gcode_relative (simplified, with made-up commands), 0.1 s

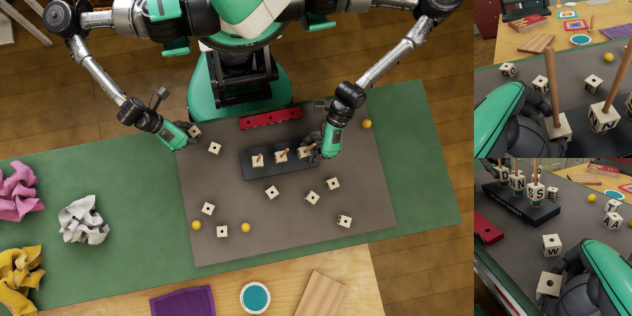R 354 -210 830, -20 46 -86, 91 41 1, 15, tips 15 25 124, 15 67 125, 6 45 63, -10 42 56, -21 41 51. L 490 117 874, 2 -52 -85, -100 -4 0, 16, tips 14 -24 124, 15 -65 125, 7 -45 63, -10 -43 56, -22 -42 51. Base. Camera 602 -119 1865, -13 3 -99, 19 98 0

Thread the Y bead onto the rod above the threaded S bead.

T1 G91 G1 X0.8 Y-0.1 Z3.2 A0.0 B0.0 C0.0 S0.6
T2 G91 G1 X0.0 Y0.0 Z0.0 A0.0 B0.0 C0.0 S0.8
T2 M100 (thumb) -0.2 2.5 0.8
T2 M100 (index) -0.9 -3.8 1.1
